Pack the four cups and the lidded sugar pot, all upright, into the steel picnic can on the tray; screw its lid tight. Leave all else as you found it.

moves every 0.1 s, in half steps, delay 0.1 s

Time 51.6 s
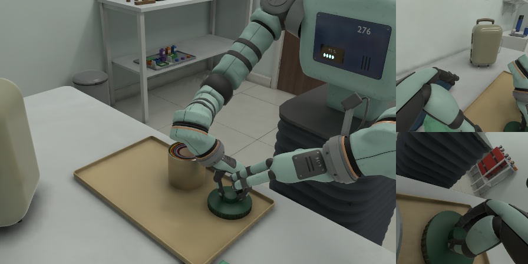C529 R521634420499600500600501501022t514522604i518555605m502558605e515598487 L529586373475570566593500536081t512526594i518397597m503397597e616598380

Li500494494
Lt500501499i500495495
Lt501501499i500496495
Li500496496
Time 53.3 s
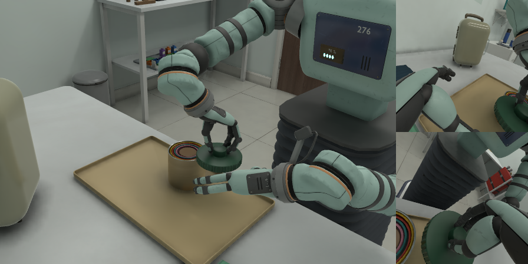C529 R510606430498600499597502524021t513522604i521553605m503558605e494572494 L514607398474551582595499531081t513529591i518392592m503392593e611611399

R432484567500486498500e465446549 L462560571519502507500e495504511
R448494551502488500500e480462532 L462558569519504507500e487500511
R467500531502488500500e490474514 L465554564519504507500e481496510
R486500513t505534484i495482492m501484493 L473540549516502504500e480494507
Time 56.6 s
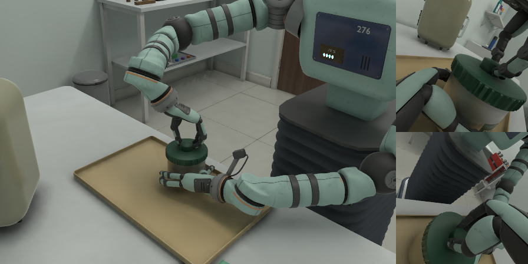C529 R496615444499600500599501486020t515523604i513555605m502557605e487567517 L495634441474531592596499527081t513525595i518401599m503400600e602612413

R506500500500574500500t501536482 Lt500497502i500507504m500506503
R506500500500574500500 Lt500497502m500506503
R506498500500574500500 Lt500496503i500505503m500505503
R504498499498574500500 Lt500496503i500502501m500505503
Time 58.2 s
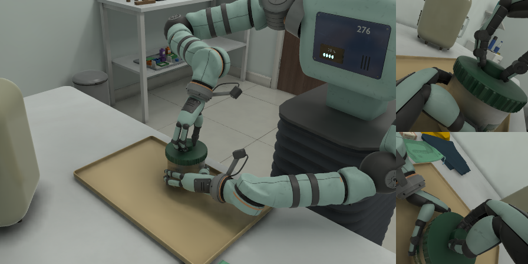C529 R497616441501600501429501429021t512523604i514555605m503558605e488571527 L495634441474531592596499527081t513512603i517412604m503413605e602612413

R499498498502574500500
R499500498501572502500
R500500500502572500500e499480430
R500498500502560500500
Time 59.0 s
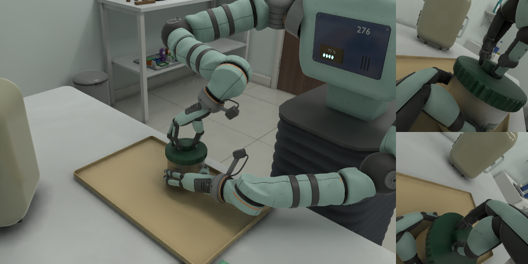C529 R497616440501600500400501502016t505528603i518549603m505563605e487554502 L496634441474531592596500527081t513512603i518412604m504412605e602612413

R511512505504518493500t507522490i499491496m499472491e551290397
R498506510503520497500t504517492e590316389
R484496513500516500500t506521488m501476495e585376422 Lt499461501i500526504
R487496511t505523486i497495498m501476495e541452469 L497496497
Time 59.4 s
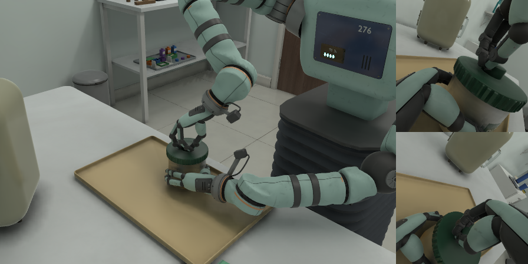C529 R497616440500600501401500513002t513536601i520538599m502563605e502516482 L496634441474530592596500527081t514511603i518412604m504412605e602612413

R496498509500504498500t504528483
Ri497493497
Rt504528483i499489494m501477492
Rt504526486m501483495
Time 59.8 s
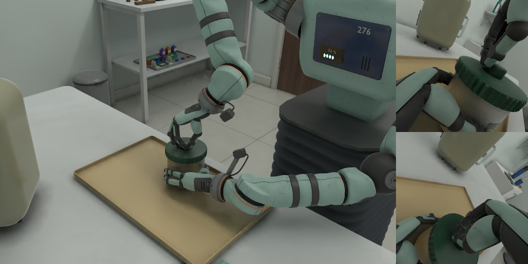C529 R495615440500600500401500516004t513534602i516540601m503561606e503514481 L495634441474530592596499527081t514512603i519412604m504413605e601612413

Rt502513495i501495498m500491498
R503500505t500500499i499501500m500501500
Rt500499500i499502501m500501500
R503502505t500499499i499503500m500502499
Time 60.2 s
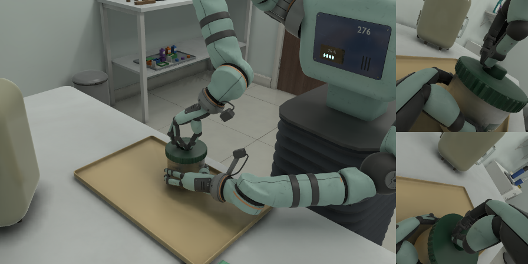C529 R495615440500600500401500516006t513532603i517540601m503562607e503514481 L495634441474530592596499527081t514512603i518411604m504413605e602612413

Rt500499499i499503500m500502499
Rt500497500i500506501m500504500
R503500505500488498500t499485502i499519504m500509500
R502498507500472498500t499476502i500531504m500515499e477512527
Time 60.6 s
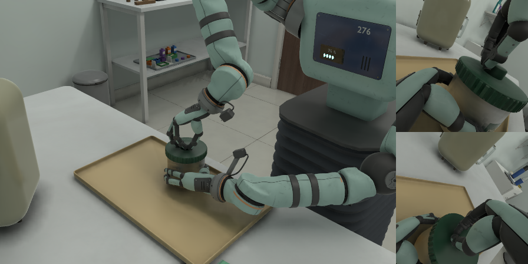C529 R495615440501600500401500515011t514529602i516542600m503564606e503514482 L495634441474530592596499527081t514511603i518411604m504413605e601612413

R502500509500444498500t499475502i501540503m500521498e446532567
R500500508500416498500t500479501i502539497m500519498e432544596
R499496506500400500500t500482500i501521499m500516498
R501494504498394500500t500483498i501511499m500514496 Lt499462501m500519500
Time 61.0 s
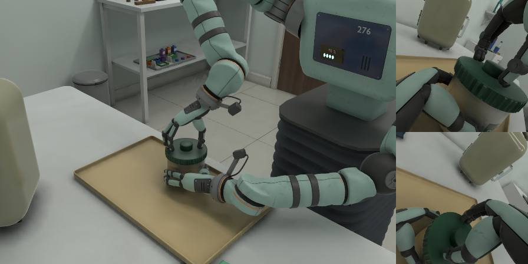C529 R495616442501600501406502467071t513502605i517586603m503586605e491520500 L495634441474530592596499527081t513511603i518411604m504412605e602612413

R503496505498394500500t500482495i500507497m500515493e477508591
R503496505500394500500t501483492i500510493m500515490
R503496505500394500500t500484491i500513491m500512491
R501496504498394500500t498489493i500512492m500508494e510468509
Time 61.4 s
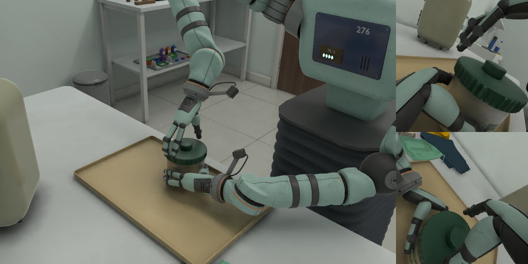C529 R495616443500600502457502410081t513481600i518597600m503604596e488520515 L495634441474530592596499527081t513511603i518411604m504413605e602612413

R501496502498394500500i500506495m500502498
R501494502498396500500t500498498m500499501
R501494502498396500500m500497503e514490446
R501494502500394500500m500498502e499520465
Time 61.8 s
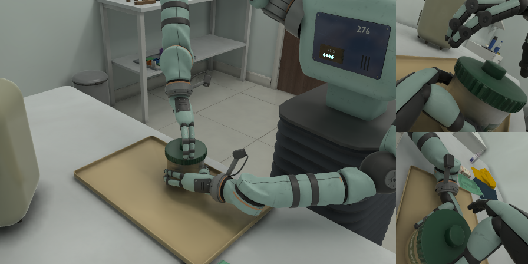C529 R495615443499600500533500406081t512473594i518605594m503608593e492514507 L495634441474530592596499527081t513511603i518411604m504412606e602612413

R503496505502394500500e485548478
R500498506502396500500e482562483 Le498498500
R498498508502398500500e485566476
R499496506502398500500
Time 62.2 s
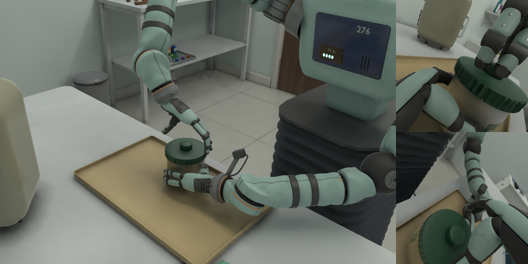C529 R495615444499600500591501459081t513474594i518605594m503606595e489525503 L495634441474530592596499527081t513511603i518411604m504413606e602612413

R501496504500412500500
R504496501500434500500
R503512503500462500500
R503532505500486500500
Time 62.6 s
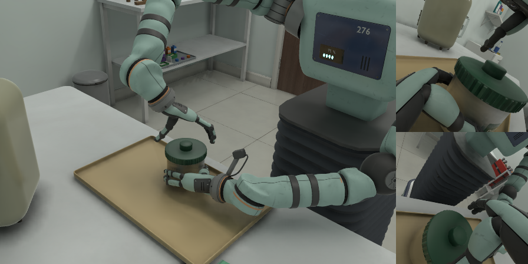C529 R494615445499600499599501516081t513474594i518605594m503606595e491529493 L495634441474530592596499527081t513511603i518411604m504412606e602612413

R503530503 Lt500464501m500521500
R502512500
R502498500500500502500
hold
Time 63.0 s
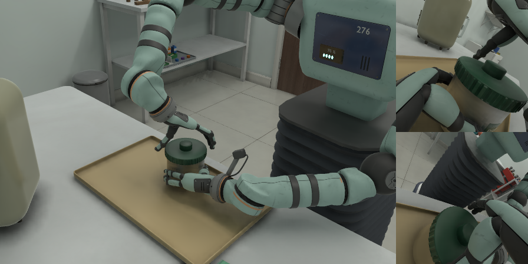C529 R494621445500600499598500519081t513474594i518605594m503606595e491532492 L495634441474530592596499527081t513511603i518411604m504412606e602612413

Ri500499501m500498501
R505498497t500504503i500495504m500494504
R506498491
R506498491t500504503i500494504m500495504
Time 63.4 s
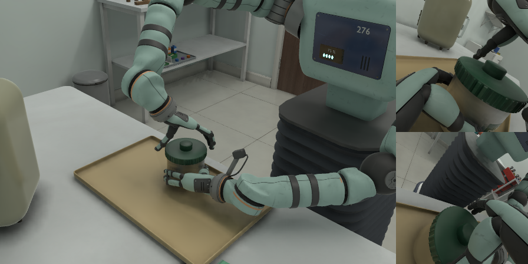C529 R494621445499600499598501519081t513475595i518603596m503603597e491532492 L495634441474530592596499527081t513511603i518411604m504413606e602612413

R505500497i500494504m500495504
Rt500502501i500494503m500495503
Rt500502501i500495503m500494503
R502498500t500503501i500499500m500494503
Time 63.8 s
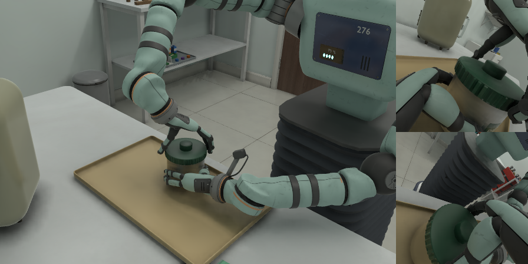C529 R495621444499600499598501519081t513479597i518597600m503597602e491533491 L495634441474530592596499527081t513511603i518411604m504412606e602612413

Rt500504502m500495503
Rt500504502m501500500
Rt500507503i500494502m500496500
Rt501521506i500484505m500490501
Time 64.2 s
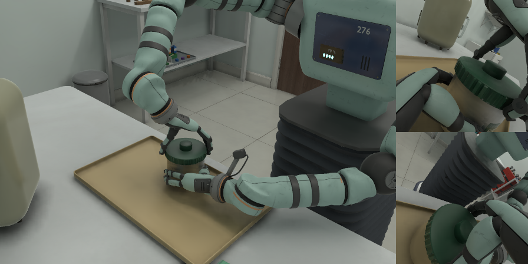C529 R495621444499600499598501519081t513482599i518597599m504595603e491533491 L495634441474530592596499527081t513511603i518411604m504412606e602612413

Rt501535506i499475506m500484502
Rt501537505i499475505m500483502
Rt501538504i499475505m500483502
Ri499475505
R502498500500510500500
R502498500500526500500t500537504i499474505m501482502
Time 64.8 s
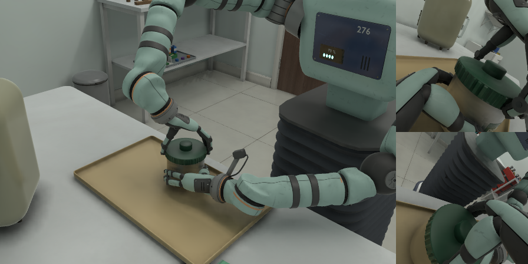C529 R495621444499600499598501518081t514485601i518594601m503593603e491533492 L495634441474530592596499527081t513511603i518411604m504412606e602612413

R502500500500550500500
R504500501500570500500
R504500501500580500500
R502500500500584498500e489486551
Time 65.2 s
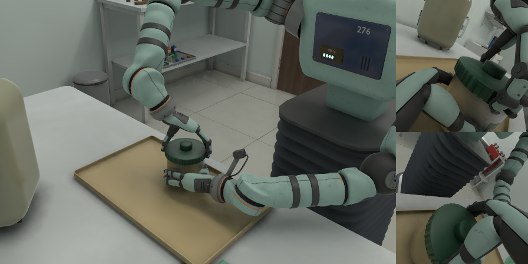C529 R495621444498600500597502477081t514485601i519594601m504593603e488530502 L495634441474530592596499527081t513511603i518411604m504412606e602612413

R502500500499584498500
R504500501498584500500
R504500501498584500500t499536503 Lt501465501m499522500
R502500499499582498500
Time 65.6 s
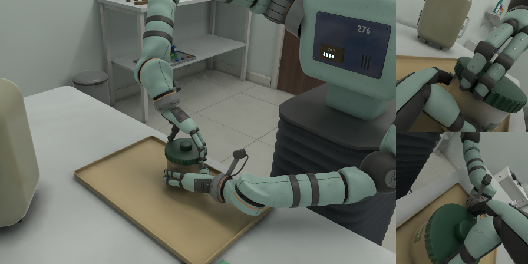C529 R495621444498600501564502423081t514485601i519594601m504594603e487524511 L495634441474530592596499527081t513511603i518411604m504412606e602612413

R502500499499582498500
R502500499498584500500
R502500499498584500500
R502500499498584500500
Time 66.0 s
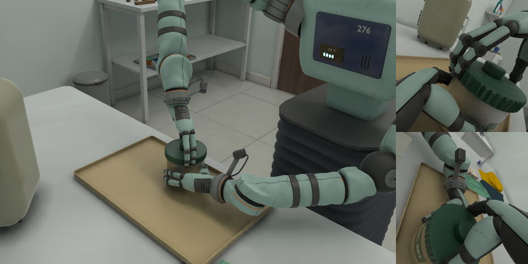C529 R495621444499600502507502400081t514485601i519594601m504594603e490517509 L495634441474530592596499527081t513510603i518411604m503412606e601612413

R502500499498584500500e499510487
R500500498498582501500e487536501
R500502500498570501500t499535503i498473505m501480502e483546510
R500504500498554501500e485546502
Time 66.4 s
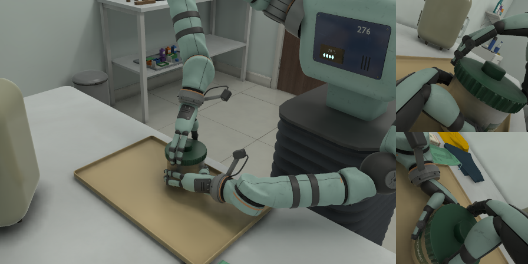C529 R495621444501600502448502415081t514485601i519594601m504594603e489521508 L495634441474530592596499527081t513511603i518411604m503413606e601612413

R500504500500544502500
R500506500500542502500e493534488
R500508500498540501500
R500508500498538501500 L501498504
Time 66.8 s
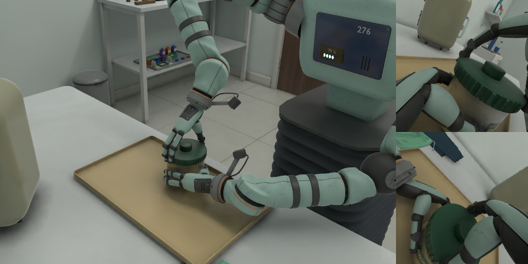C529 R495621444501600502422502437081t513485601i519594601m504594603e488526506 L495634441474530592596499527081t513510603i518411604m503412606e601612413

R500508500500536502500
R500508500500536502500t499534503i498472505
R500508500500536502500
R500508502500538502500 L500496506
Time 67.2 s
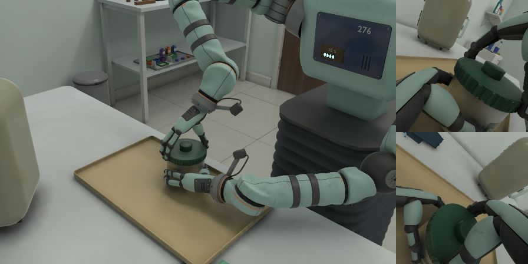C529 R495621444501600501408502460081t513485601i519594601m504594603e489527500 L495634441474530592596499527081t513510603i518411604m503412606e601612413

R500508502500538502500 L500496506
R500508500500536502500 L500498506
R500508502500530502500t502533504m500479502
R500508502500522502500
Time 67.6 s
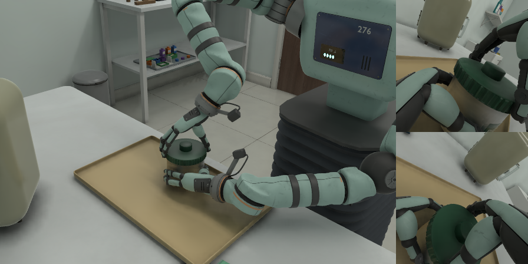C529 R495621443501600501401501486081t508485601i519594601m505594603e491527494 L495634441474530592596499527081t513511603i518411604m503412606e601612413

Rt507532504i496472505m499478502 Lt501466501
R499508504500506500500
Rt511532504
hold
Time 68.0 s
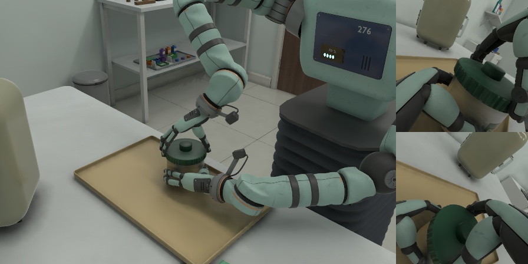C529 R495621443502600500400502492081t507485601i520594601m505594603e492527493 L495634441475530592596499526081t512510603i518411604m503412606e601612413

Rt509529505i497474505m498481502
R501504502t504513504i498489504m499491502
R502496500t499500500i500501500m501500500
R502494500t499499499i500501499m500501499
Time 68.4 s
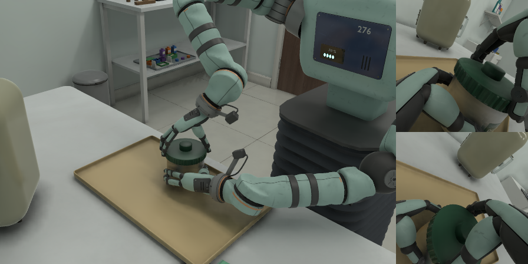C529 R495621443502600501400502491081t508484601i520595601m505595603e492527493 L495634441475530592596499526081t512510603i518411604m503412606e601612413

Rt500499499i500501499m500502499
R504492501t501499499i500501499m500502498
R502488500t500497498i500503497m500504497
R502484500t503491495i499511492m499509493
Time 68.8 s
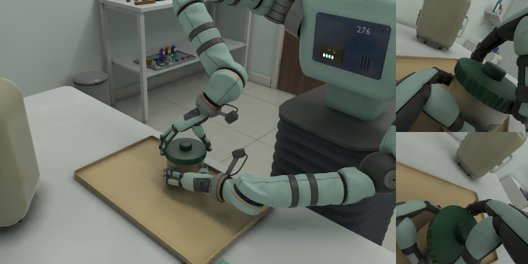C529 R495620443501600500400501493081t507482599i520597599m505597602e492526493 L495634441474530592596499527081t513511603i518412604m503413606e601612413

R502482500t501491494i498511492
R501480502500490500500t504494495i498507495
R501478504500474500500t503498498i499500500m499502498
R501482504500452500500t504500500e486494546
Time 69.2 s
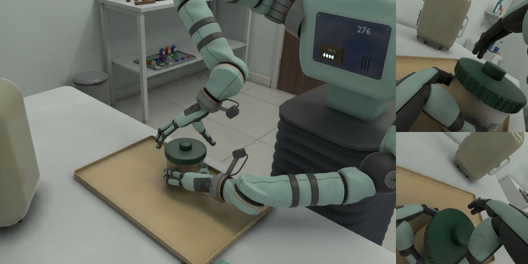C529 R495617444501600501401501487081t510473593i518607592m504606596e491524497 L495634441474530592596500527081t513511603i518412604m503413606e601612413

R501492504500432500500t502500500e483502560
R501498504500424500500
R501498504500422500500
R501498502498420500500
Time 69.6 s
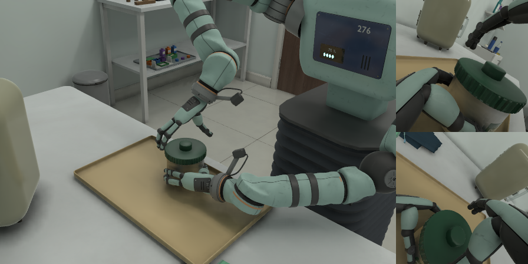C529 R495616444501600502420501441081t512473593i518605594m503606595e488524511 L495634441474530592596500527081t513511603i518411604m503413606e601612413

R501498502498420500500e497496553
R500498502498428500500 Lt500467502
R502498500500440500500
R502512499500462500500
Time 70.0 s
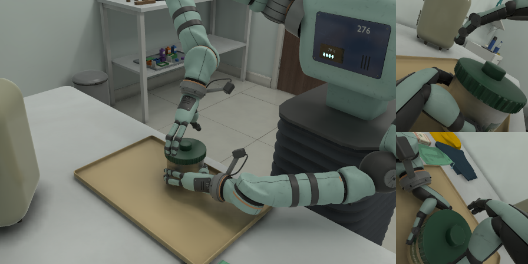C529 R495616445500600501464501407081t513473593i518605594m503606595e487522520 L495634441474530592596500527081t513511603i518412604m503413606e601612413

R502530499
R502528500
hold
R504498501500500500500
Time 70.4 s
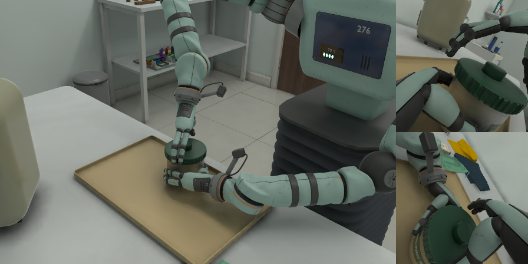C529 R495621444500600501475501403081t513473593i518605594m503606595e486527519 L495634441474530592596500528081t513512603i518412605m503414606e601612413

hold
R502498500i500501500m500499501
Rt500504503i500497503m500495504
R502500500
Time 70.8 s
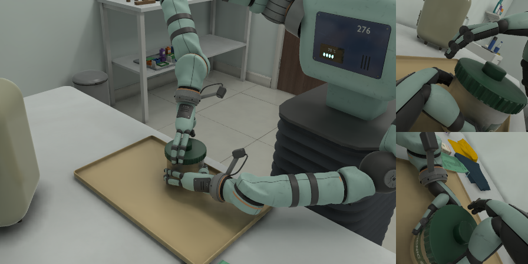C529 R495621444500600501475501403081t512474594i518605594m503605596e486527519 L495634441474530592596500527081t513512603i518412605m503413606e601612413

Ri500495504m500494504
R502500500t500503502i500494504m500494504
R502500500i500494504m500494503
R504500501i500494504m500495503
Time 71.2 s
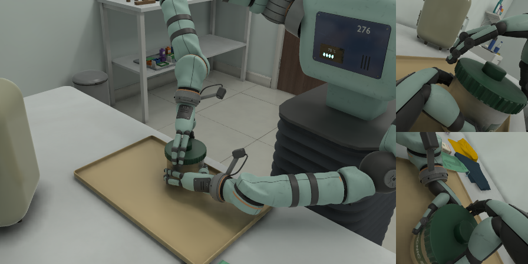C529 R495622444500600501475501403081t512478597i518598599m503597601e486527519 L495634441474530592596500528081t513512603i518412605m503413606e601612413

Rt500502502i500494504m500495503
Rt500503502i500499501m500495503
Rt500504502i500498500m500495502
Rt501502500i500490504m500499500
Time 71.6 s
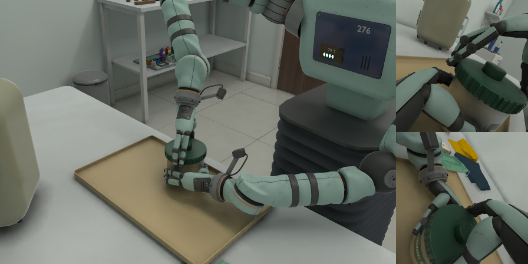C529 R495621444500600501475500403081t512481598i518598600m503593604e486527519 L495634442474530592596500527081t513512603i518412605m503413606e601612413

Rt501505502i499487506m500498500
hold
Rt500505502i500490504
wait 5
Rt499502501i500494502
R502498500t500501500i500499501m500499500
Rt500499500i500501500m500501500
Rt499499499i500502499m500502499
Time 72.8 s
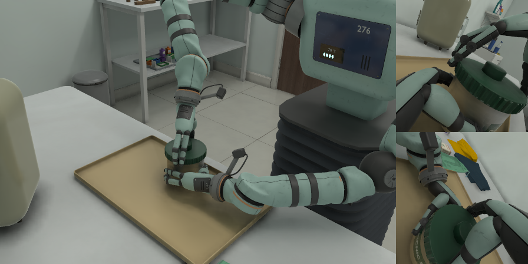C529 R495621444500600501475501403081t512481599i518598600m503594604e486527519 L495634442474530592596500527081t513512603i518412605m503413606e601612413

Rt499498499i500501499m500502499
Rt501497498i500501499m500503498
Rt500494496i500509493m500508494
Rt500492493i500509492m500509494
Rt500495496i500509490m500507495
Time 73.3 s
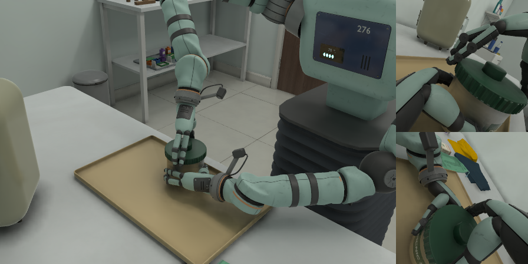C529 R495621444500600501475501403081t512476596i518601598m503599600e486527519 L495634442474530592596500527081t513512603i518412605m503413606e601612413

Rt500500499i500503496
Rt501503502i500499500
Ri500497503
hold
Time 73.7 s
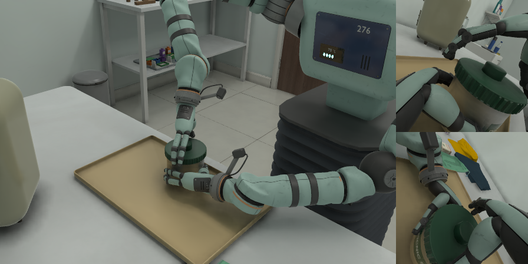C529 R495622444500600501475501403081t513474594i518606593m503604596e486527519 L495634442474530592596500527081t513512603i518412605m503413606e601612413

hold
hold
R504496501t500503502i500495504m500495504
hold
Ri500494504m500495504
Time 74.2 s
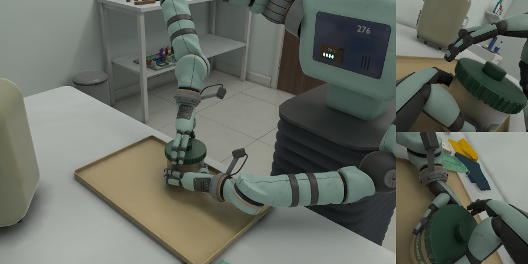C529 R495621444500600501475501403081t513477596i518601597m503601599e486527519 L495634442474530592596500527081t513512603i518412605m503413606e601612413

R502498500t500502502i500493504m500494503 Lt499467502i499525504m501521500
Ri500493504m500494503
R502500500t500502501i500494503m500494503
Rt500503502i499500500m500495503
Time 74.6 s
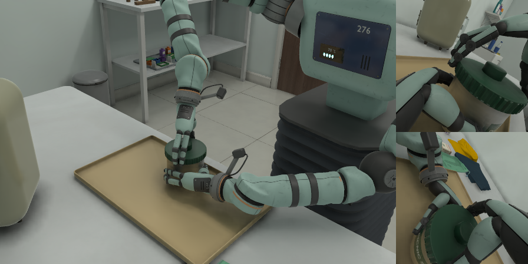C529 R495622444500600501475501403081t513479597i518596601m503594603e486527519 L495634441474530592596499528081t513511603i518412605m504413606e601612413

R504498501t499504502m500495502
Rt499505502i500494502m500498500
Rt500518505i500483505m500493500
Rt502532506i500473506m500487501
Rt502536506i499471505m500484502
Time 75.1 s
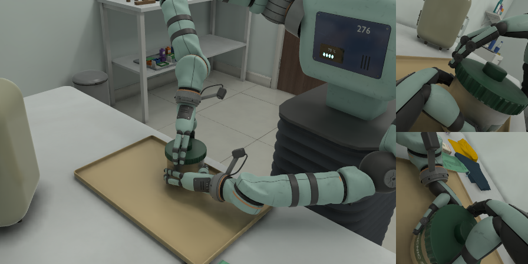C529 R495622445500600501475501403081t513484600i518593602m503592603e486527519 L495634441474531592596499528081t513512603i518412605m504414607e601612413

Rt502536505i499471505m500483502
Rt502537505
R502500500500502500500m501484502
R502502500500516500500 L501496502
R502504500500530500500 L501496504
R502506500500532500500
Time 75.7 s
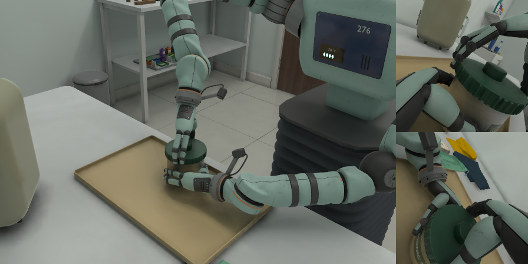C529 R495621444500600501468501405081t509483600i520592602m504592604e486529519 L495634442474531592596499527081t513512603i518412605m504414607e601612413

R500508500500532500500t509537505 L501498504
R500508500500532500500t512537505i495472504m497483501e499514481 L501498504t501467502m499521500
R498508501500530500500t516537505 L500498506
R498508501502526500500t519537505m496482501
